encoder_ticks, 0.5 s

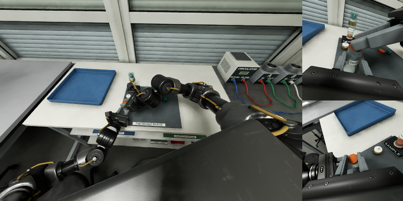R joints 53 24 -61 125 -63 -51 -77, 495 3 914, 54 59 -60, 74 -67 0, 28. L joints 32 27 -87 117 43 -38 -157, 498 4 860, 81 -55 -20, -56 -83 0, 36. Torso joints 703. Head -20 53. Camera 120 -26 1390, 57 -21 -80, -35 -94 0
2651,2326,1356,3468,1332,1466,1176,28,2410,2354,1062,3382,2537,1612,262,36,703,1818,2649

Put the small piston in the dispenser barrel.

2642,2327,1357,3465,1344,1464,1160,43,2411,2354,1062,3381,2535,1611,265,1,702,1820,2649
